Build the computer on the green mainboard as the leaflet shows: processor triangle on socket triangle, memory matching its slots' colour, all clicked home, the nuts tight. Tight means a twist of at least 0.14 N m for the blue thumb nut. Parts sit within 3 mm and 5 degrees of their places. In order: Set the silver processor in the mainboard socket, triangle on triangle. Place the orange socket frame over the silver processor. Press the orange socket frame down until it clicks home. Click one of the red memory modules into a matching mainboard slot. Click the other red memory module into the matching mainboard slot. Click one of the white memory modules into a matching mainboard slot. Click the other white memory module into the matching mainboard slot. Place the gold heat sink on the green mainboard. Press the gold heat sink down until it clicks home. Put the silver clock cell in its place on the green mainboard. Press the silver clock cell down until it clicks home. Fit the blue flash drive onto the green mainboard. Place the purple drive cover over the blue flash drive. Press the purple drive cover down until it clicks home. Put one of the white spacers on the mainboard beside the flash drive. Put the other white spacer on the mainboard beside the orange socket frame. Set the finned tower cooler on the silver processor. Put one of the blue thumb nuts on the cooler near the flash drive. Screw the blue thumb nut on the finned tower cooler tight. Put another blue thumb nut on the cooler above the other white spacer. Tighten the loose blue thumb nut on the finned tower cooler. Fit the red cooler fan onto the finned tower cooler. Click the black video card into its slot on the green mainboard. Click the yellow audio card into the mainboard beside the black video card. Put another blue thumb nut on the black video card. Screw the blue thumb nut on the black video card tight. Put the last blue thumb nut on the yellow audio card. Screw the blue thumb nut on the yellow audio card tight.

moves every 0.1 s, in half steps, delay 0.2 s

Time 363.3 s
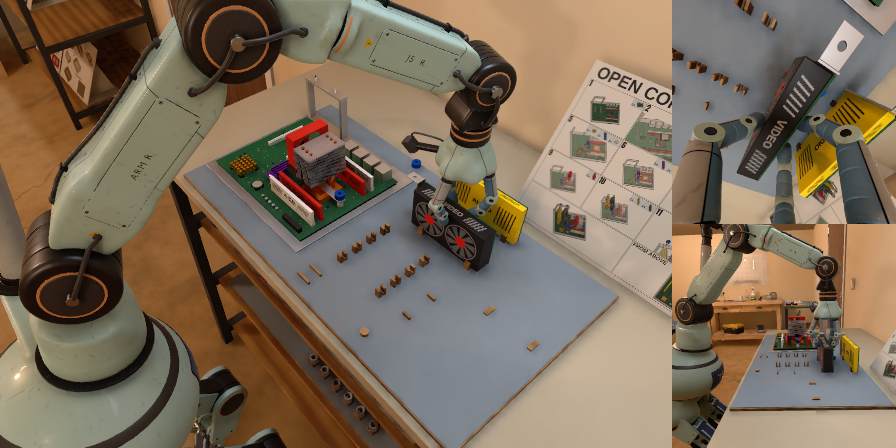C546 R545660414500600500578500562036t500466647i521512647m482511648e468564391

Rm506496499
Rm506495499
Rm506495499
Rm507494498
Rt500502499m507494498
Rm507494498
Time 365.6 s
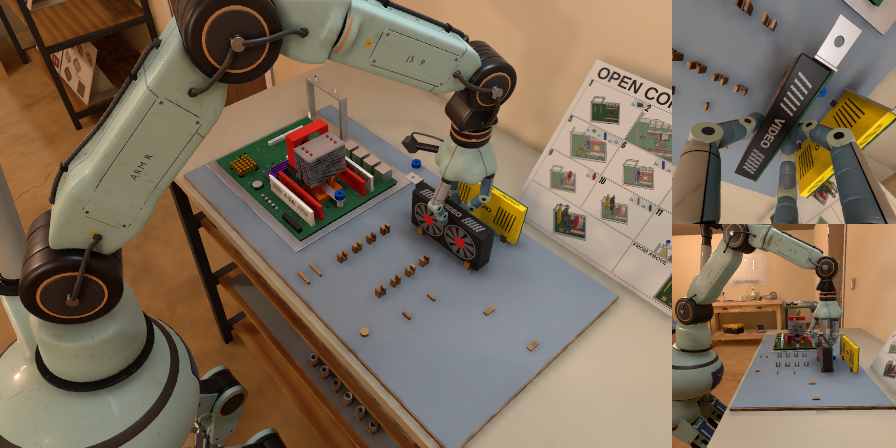C546 R545659414500600500578500562020t500466646i510508642m498508645e467564391

R488444511500508500500
R469440527500520500500t500525490i490488492m513478485
R444436549500534500500
R423436569500546500500
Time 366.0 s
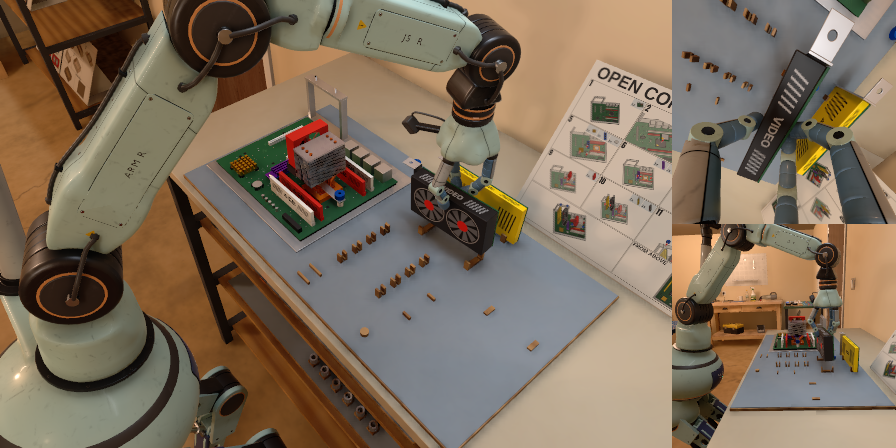C546 R542646417501600500583500556020t500466647i511507642m499507645e462559391

R412438578501554502500i491488492m511478485
R408438580501558502500
R408442580501558502500
R406444584501558502500i492488493m510477486
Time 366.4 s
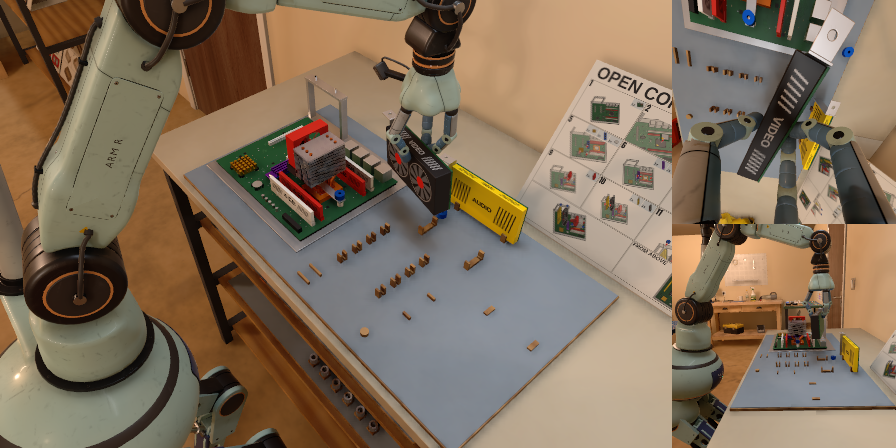C546 R526634431501600500597499526020t500466647i511507642m499507645e449552392

R406450584501558502500
R408460580501556502500
R408470580502558504500
R409484582502558504500i493488494m509477487
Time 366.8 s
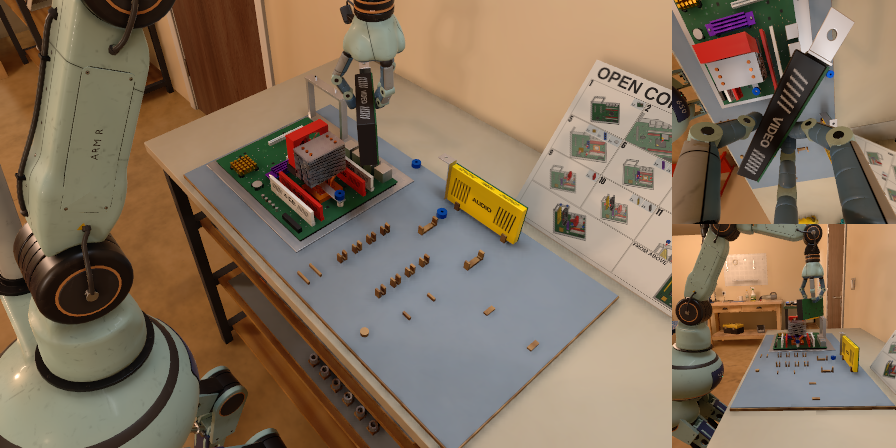C546 R503622452501600499597498477020t500465647i511506642m499506645e439548394

R409506582501558502500
R410532579501556502500m508476487
R421556569501550502500
R439578556501540502500t500526489i494488494m507476487
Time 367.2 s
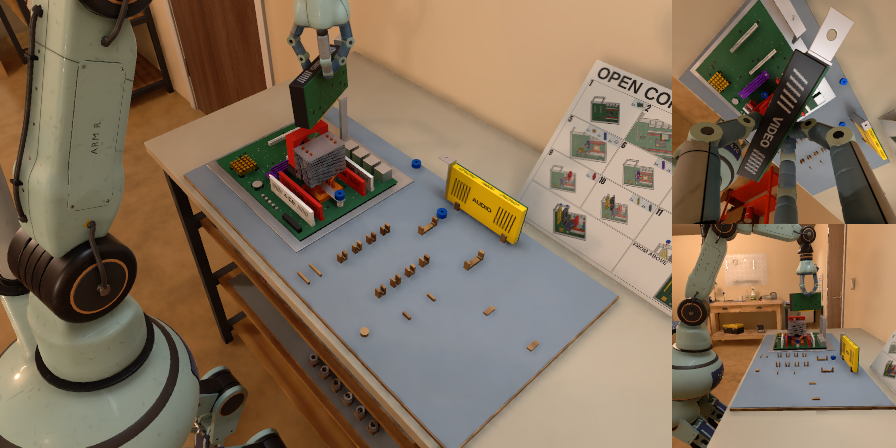C546 R486622467501600499581499442020t500465647i511506642m499506645e435548399

R459590539503526501500
R479594520503514501500
R492582506
R500560500i495488495m507478488
